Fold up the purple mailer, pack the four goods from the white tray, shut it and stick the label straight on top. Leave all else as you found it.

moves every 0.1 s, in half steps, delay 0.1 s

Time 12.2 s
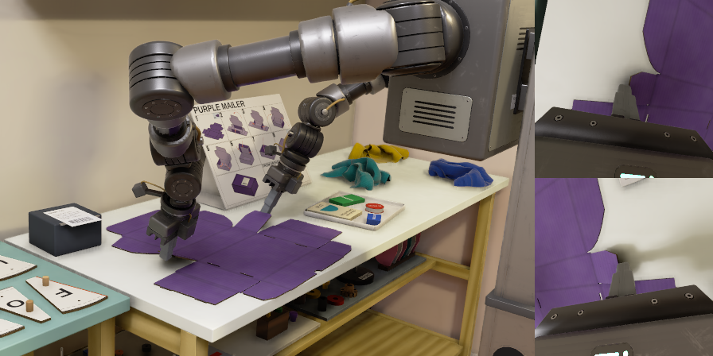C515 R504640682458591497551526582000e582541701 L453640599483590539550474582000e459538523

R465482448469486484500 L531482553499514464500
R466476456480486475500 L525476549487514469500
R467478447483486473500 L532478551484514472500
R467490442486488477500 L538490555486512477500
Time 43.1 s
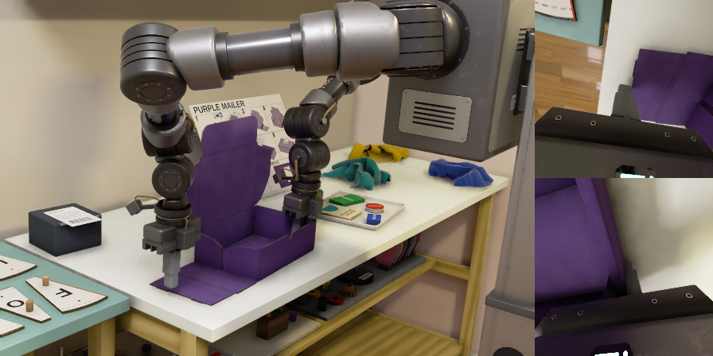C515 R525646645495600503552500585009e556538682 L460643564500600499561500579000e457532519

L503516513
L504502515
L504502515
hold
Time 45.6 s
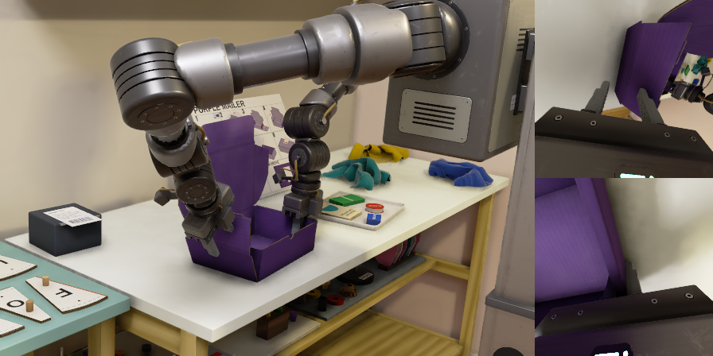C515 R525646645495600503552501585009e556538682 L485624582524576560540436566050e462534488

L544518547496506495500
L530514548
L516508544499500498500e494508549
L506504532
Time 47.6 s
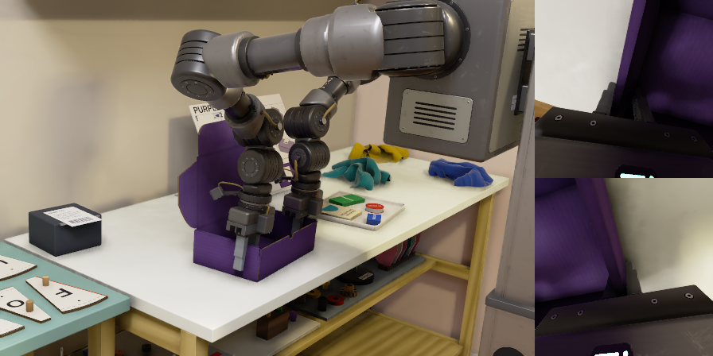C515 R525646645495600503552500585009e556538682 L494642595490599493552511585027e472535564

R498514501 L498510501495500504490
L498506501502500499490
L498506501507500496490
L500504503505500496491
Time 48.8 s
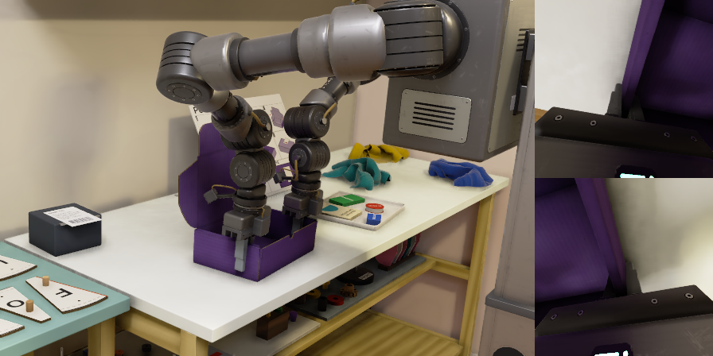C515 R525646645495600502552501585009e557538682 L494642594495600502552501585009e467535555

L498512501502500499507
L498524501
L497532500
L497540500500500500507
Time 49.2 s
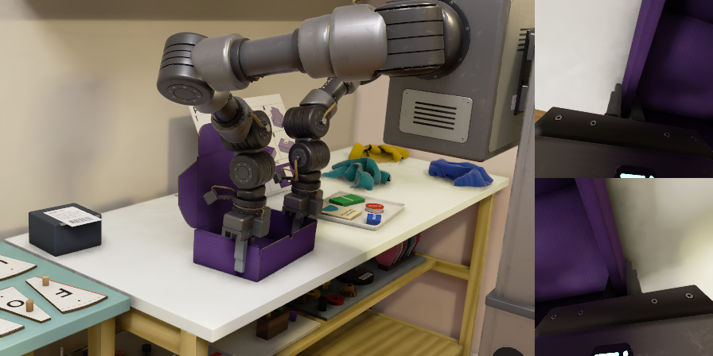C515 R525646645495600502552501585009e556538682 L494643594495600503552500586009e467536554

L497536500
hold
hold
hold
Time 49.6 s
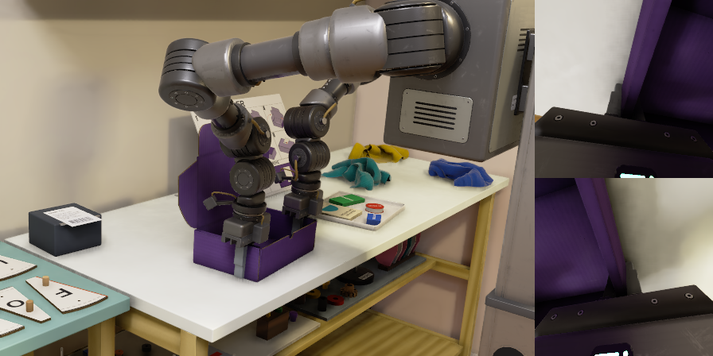C515 R525646645495600502552501585009e556538682 L494646594495600503552500585009e467538554

R498502501500500500519 L498506501499500498519
R500492503 L498496501
R500490503 L500494503
R500486503 L500486500
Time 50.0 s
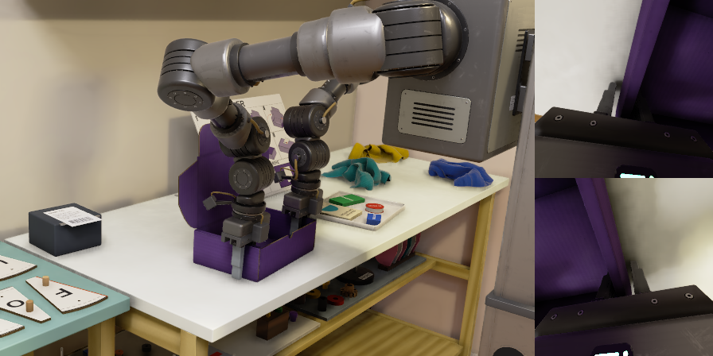C515 R525645646495600502552500585028e556538682 L494646594496600502552501585028e467538555

R502454499e494460505 L502452499e491460502
R500414497 L499414498e486428502
R499388498 L497392497
R503390503500500500535 L496390495500496500472
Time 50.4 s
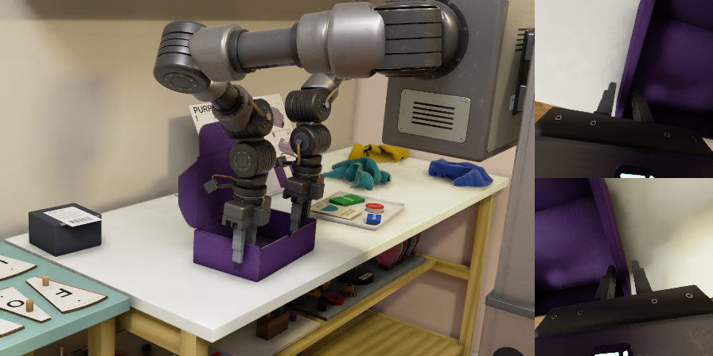C515 R525634646495600503552501585028e556530684 L493634594496600502552500585028e466531555

R519408526 L484394490503484500500
R537432550503500503500 L469398482504468502500
R554466572504500505500 L458408475506454501500
R563490585505500506500 L453414471506448501500
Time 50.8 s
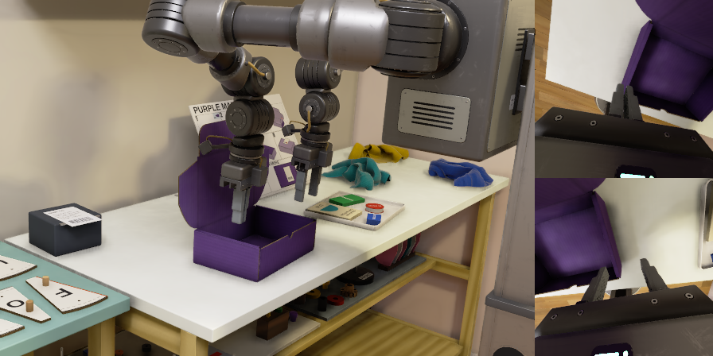C515 R529617652493600504552501585063e561516691 L489614592494600504539498592000e462515549

R569504593505500506500e595494567 L452418470508446501500e485436432
R571506595505500509500 L452418470507446502500
R569504593505500509500 L452418470508444501500
R570504590505500509500 L452418470508444501500
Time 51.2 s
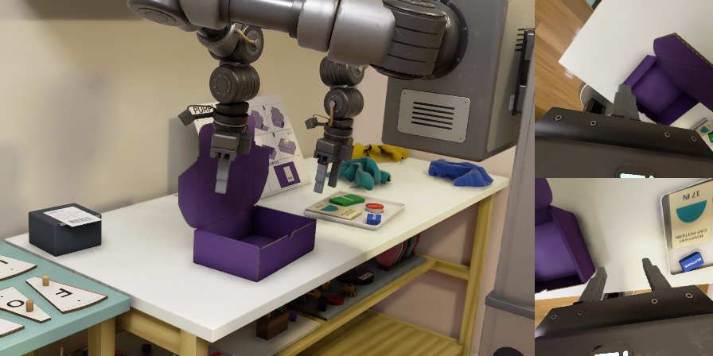C515 R544617672487599507552501585063e584514707 L479595585491599507498492600000e458500533

R568504592506500508500e630516550 L450418468507444502500
R569506593506500508500 L449418470507446502500
R571504595505500506500 L449418470507446502500e512436443
R569504593504500507500 L453422471507450502500e519430451
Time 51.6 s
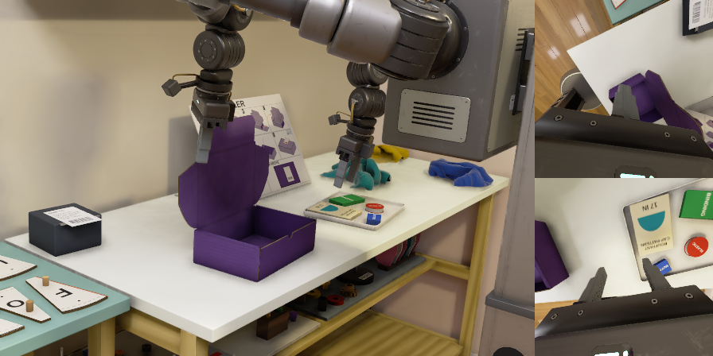C515 R556618688482598510552500585063e604516714 L470581580488599509466487593000e459492523

R569504593505500509500 L471448480506466501500e516450469
R569504593505500509500e638512500
R568504592506500508500e629520489
R567510593506500508500e617516484
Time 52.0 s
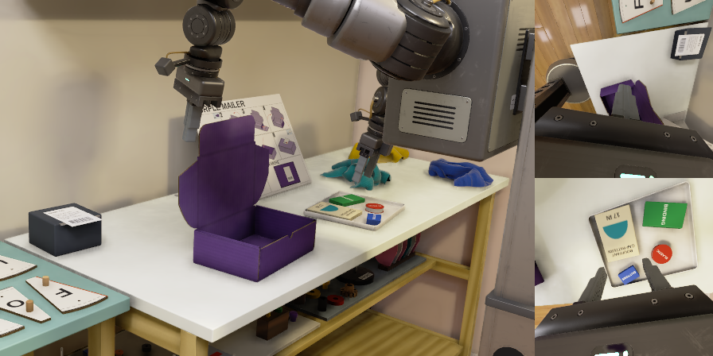C515 R569619707477596513552501585063e631517716 L465572576486599509448484584000e461482515

R562526587506500508500
R554548575505500506500
R536578546504500505500
R515592521
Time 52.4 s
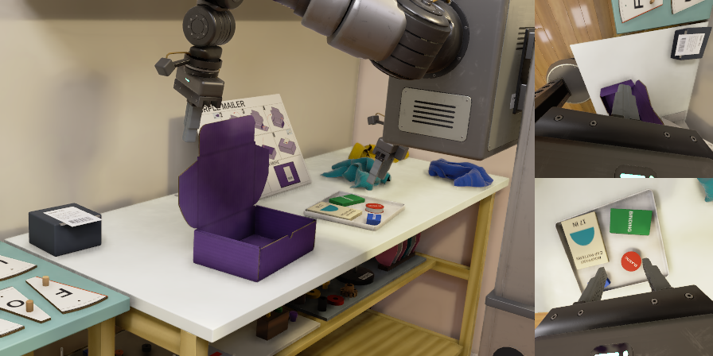C515 R581628724472595517552500585063e649522713 L465572576485599509449485584000e461482515

R504570505
hold
R499504498
hold
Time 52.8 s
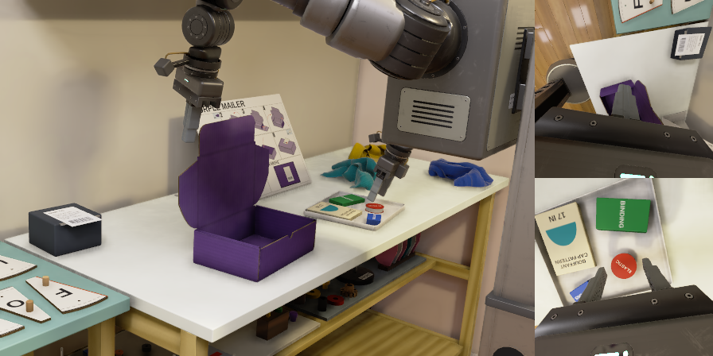C515 R582637724472595517552500585063e646526713 L465572577486599509449485585000e461482515

hold
hold
hold
R502498499 L500498500
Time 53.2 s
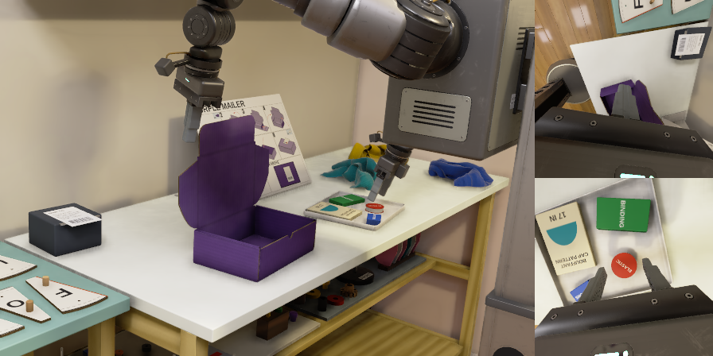C515 R582636724472594517552500585063e646527713 L465572576486599509449485585000e461482515

L502496499
hold
hold
hold
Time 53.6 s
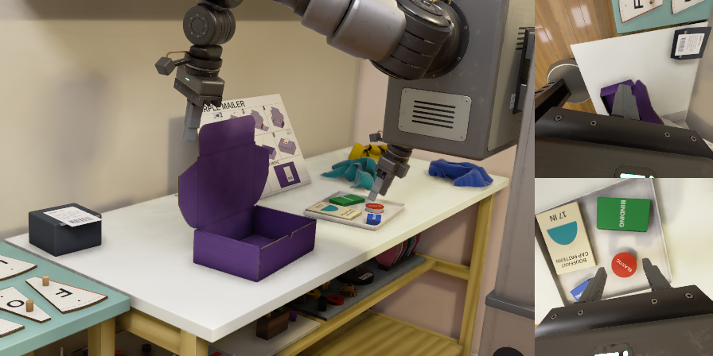C515 R582636724472594517552500585063e647526713 L465572576486599509449485585000e461482515

R500520500 L500500500
R502536499500500500497
R500544497
R499538498
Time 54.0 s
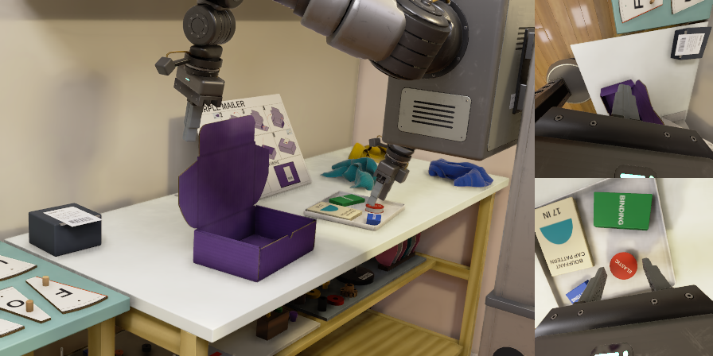C515 R582641724472595517552500585062e645528713 L465572576486599509449485585000e461482515

R500524500500500500497
hold
R502500499500500500497
hold
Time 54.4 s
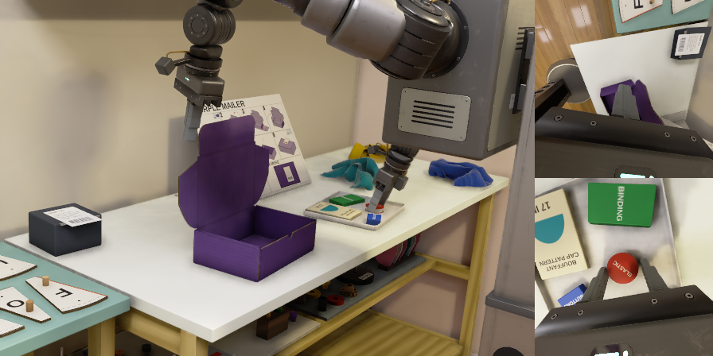C515 R582645724472595517552500585054e643531713 L465572576486599509449485585000e461482515

R500500500500500500497
R500500500
R500500500500500500497
hold
hold
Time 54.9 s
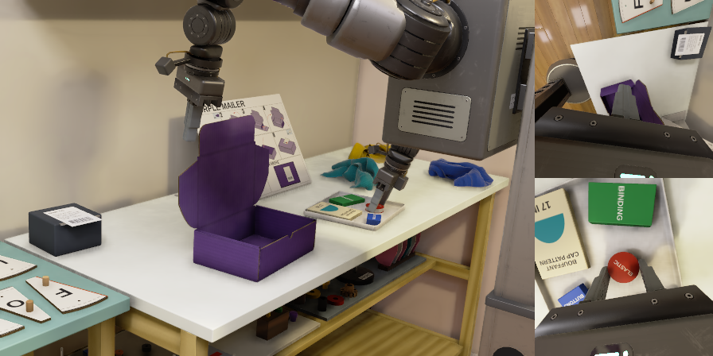C515 R582645724472595517552500585051e643531713 L465572576486599509449485585000e461482515

hold
hold
R502498499
hold
hold
R500500500
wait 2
R500454500
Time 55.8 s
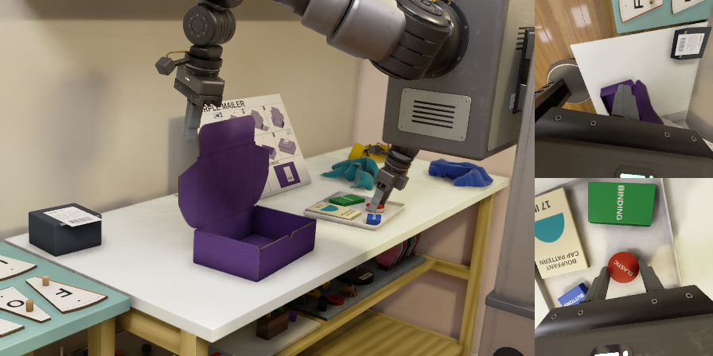C515 R582645724472595517552500585051e643531713 L465572576486599509449485585000e461482515

R500406500
R497376497
R490382485
R467404463
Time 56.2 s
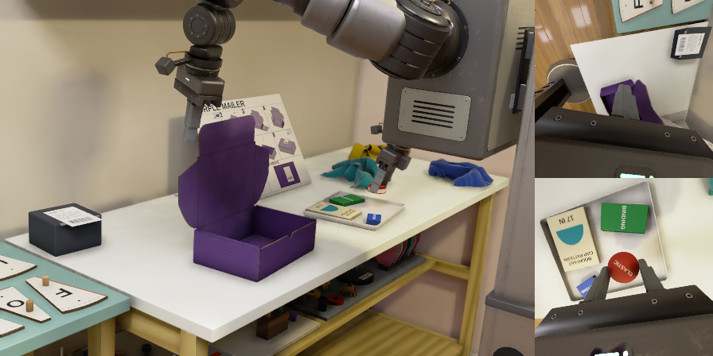C515 R582627723472594517552500585051e650524713 L465572576486599509449485585000e461482515

R442434439
R426468421
R419488412
R418496407e385506518
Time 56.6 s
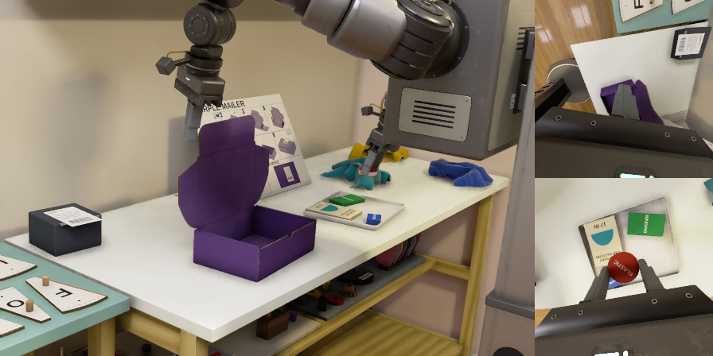C515 R571616711472594517552500585051e646520714 L465572576485599509449485585000e461482515

R418498407e372504512
R419498409e364504502
R418498407e356506490
R419498409e357506481
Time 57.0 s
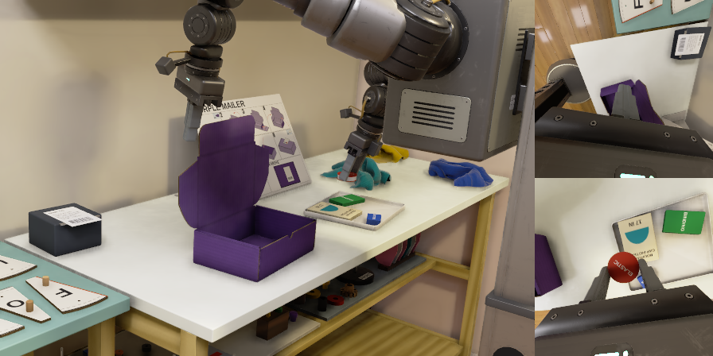C515 R555616693472594517552500585051e621521716 L466572576485599509449485585000e461482515

R418498407e354500471
R418498407
R419498409
R421498407
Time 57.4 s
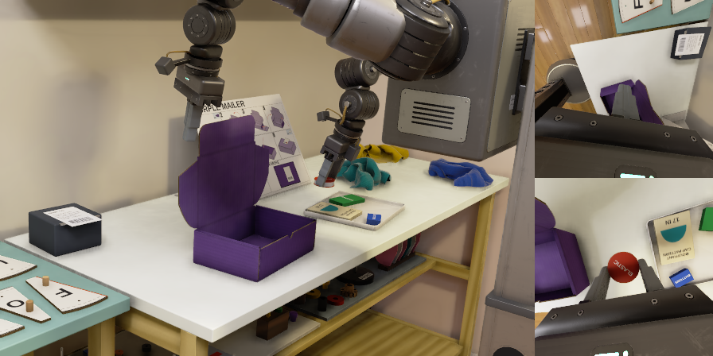C515 R539615675472594517552500585051e593522710 L465572576485599509449485585000e461482515

R421498407
R419498409
R419498409e395502418
R419498409e402494413
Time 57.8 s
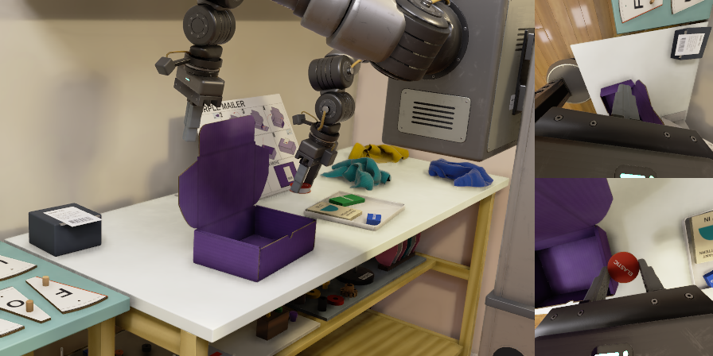C515 R523615657472595517552500585051e568523697 L465572576486599509449485585000e461482515

R419496409e405478405
R420496410e415476404
R419498409
R422508412
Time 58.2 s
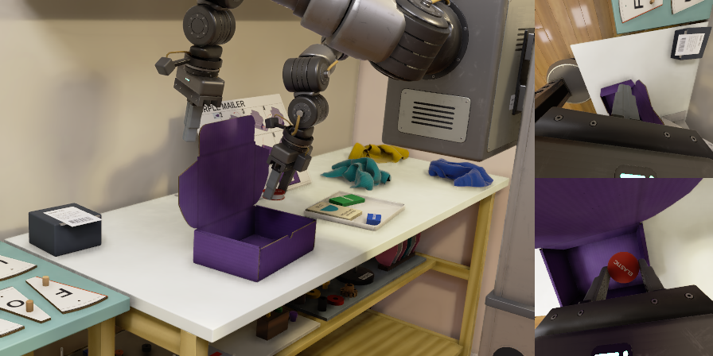C515 R507615639472595517552500585051e550521678 L465572576486599509449485585000e461482515

R428524417
R451558444
R478594474
R496618495
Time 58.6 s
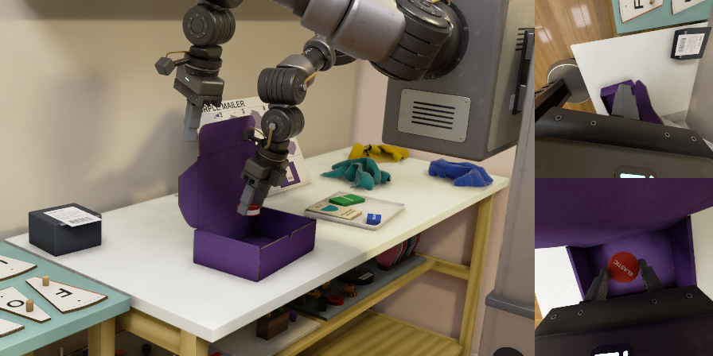C515 R495625624473595517552500585051e540530659 L465572576486599509449485585000e461482515

R503618503
R504590505
R503556503
R501526502
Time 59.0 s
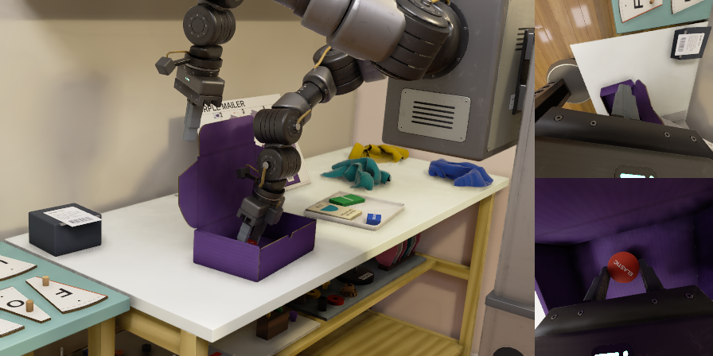C515 R495642624472595517552500585051e541541656 L465572577486599509449485585000e461482515

hold
hold
hold
hold
